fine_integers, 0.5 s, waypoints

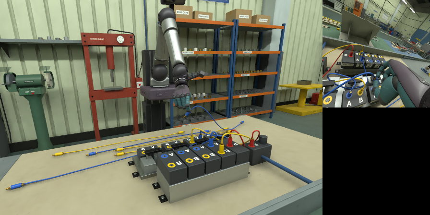R 577 -66 1001, 29 5 -95, 80 -56 21, 0, tips 18 38 106, 18 62 107, 6 45 63, -10 43 56, -22 42 51. Base. Camera 1193 -436 1212, -90 35 -25, 37 93 -3
57663,-6617,100067,26639,14172,4369,0,1790,3818,10643,1841,6154,10728,644,4460,6265,-1041,4253,5583,-2212,4211,5087,0,0,0

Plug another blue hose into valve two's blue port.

70400,-5814,104878,28781,10544,10724,0,2244,6577,8122,2501,3135,8412,646,4463,6257,-1063,4275,5570,-2171,4211,5071,7,0,0
